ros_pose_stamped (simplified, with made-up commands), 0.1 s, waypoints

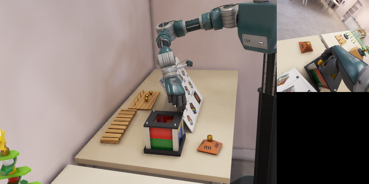R 498 -52 163, 0 0 -100, 32 95 0, 16, tips 14 31 123, 24 63 126, 6 61 125, -10 42 57, -22 42 51. Base. Camera 1222 891 714, -45 -81 -36, -85 51 -9
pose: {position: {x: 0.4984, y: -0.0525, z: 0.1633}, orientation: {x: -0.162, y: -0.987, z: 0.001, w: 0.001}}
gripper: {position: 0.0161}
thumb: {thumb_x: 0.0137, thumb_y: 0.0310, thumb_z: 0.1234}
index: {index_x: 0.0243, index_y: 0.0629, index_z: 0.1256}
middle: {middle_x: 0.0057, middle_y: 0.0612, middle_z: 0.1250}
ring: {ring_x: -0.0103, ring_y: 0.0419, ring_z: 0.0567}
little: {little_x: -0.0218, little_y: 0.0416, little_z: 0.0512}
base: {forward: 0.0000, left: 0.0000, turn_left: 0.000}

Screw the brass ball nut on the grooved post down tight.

pose: {position: {x: 0.4958, y: -0.0525, z: 0.1633}, orientation: {x: -0.253, y: -0.967, z: -0.003, w: 0.002}}
gripper: {position: 0.0018}
thumb: {thumb_x: 0.0189, thumb_y: 0.0508, thumb_z: 0.1169}
index: {index_x: 0.0219, index_y: 0.0504, index_z: 0.1215}
middle: {middle_x: 0.0060, middle_y: 0.0508, middle_z: 0.1200}
ring: {ring_x: -0.0096, ring_y: 0.0414, ring_z: 0.0574}
little: {little_x: -0.0211, little_y: 0.0408, little_z: 0.0518}
base: {forward: 0.0006, left: 0.0005, turn_left: 0.001}
